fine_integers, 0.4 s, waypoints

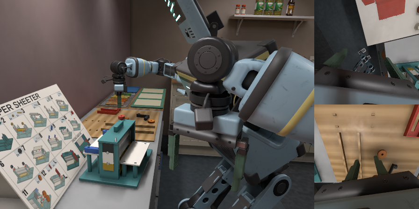R 415 -458 123, -1 1 -100, -9 -100 -1, 42. L 329 418 240, 0 0 -100, 70 -71 0, 110. Base. Camera 506 747 471, -24 -93 -27, -97 24 3
41504,-45753,12291,-31285,1373,108,4244,32867,41820,23960,-29010,-11951,26,11000,0,0,0

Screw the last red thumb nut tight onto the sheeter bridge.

40788,-59565,8274,-31231,-2626,146,4243,32888,41827,23953,-29003,-11947,28,11000,5,9,1
